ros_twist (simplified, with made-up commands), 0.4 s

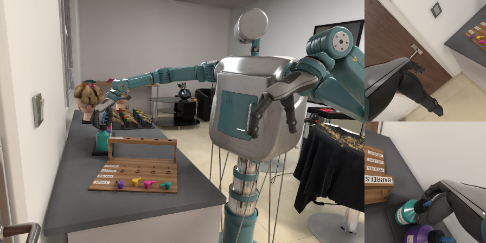R 548 -490 148, -1 0 -100, 99 11 -1, 44, tips 15 17 124, 24 76 125, 7 76 125. L 438 380 339, 0 0 -100, -97 26 0, 96, tips 15 12 123, 21 -106 124, 4 -106 125. Base. Camera 928 679 476, -58 -78 -24, -81 59 6

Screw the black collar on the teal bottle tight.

right_twist: {linear: {x: 0.001, y: 0.000, z: 0.001}, angular: {x: 0.00, y: -0.01, z: 0.61}}
right_gripper: {position: 0.032}
right_thumb: {thumb_x: 0.002, thumb_y: 0.015, thumb_z: 0.000}
right_index: {index_x: -0.001, index_y: -0.020, index_z: 0.000}
right_middle: {middle_x: -0.001, middle_y: -0.020, middle_z: 0.000}
left_twist: {linear: {x: 0.000, y: 0.000, z: 0.000}, angular: {x: 0.00, y: 0.00, z: 0.00}}
left_gripper: {position: 0.096}
left_thumb: {thumb_x: 0.000, thumb_y: 0.000, thumb_z: 0.000}
left_index: {index_x: 0.000, index_y: 0.000, index_z: 0.000}
left_middle: {middle_x: 0.000, middle_y: 0.000, middle_z: 0.000}
cmd_vel: {linear: {x: 0.000, y: 0.000}, angular: {z: 0.000}}
